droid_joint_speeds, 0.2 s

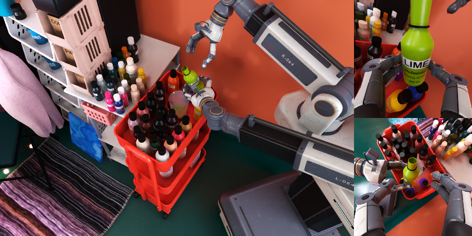R joints 65 105 33 28 -97 20, 352 -542 1057, 47 11 -88, 19 -98 -2, 77, tips 0 -47 146, 12 47 147, -12 46 147. L joints -54 76 158 79 -37 28, 370 -516 938, -4 -95 -31, -89 -11 45, 47, tips 0 37 145, 12 -26 147, -12 -27 146. Torso joints 648. Camera 668 143 1763, -18 -52 -83, -95 32 0

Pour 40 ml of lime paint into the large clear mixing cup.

[0.06, 0.02, -0.024, 0.12, -0.05, -0.29, 0.38, 0.000, 0.000, 0.000, 0.000, 0.000, 0.000, 0.000, 0.000, 0.000, -0.04, -0.06, -0.010, 0.42, 0.34, -1.33, 0.75, 0.000, 0.000, 0.000, 0.000, 0.000, 0.000, 0.000, 0.000, 0.000, 0.000]
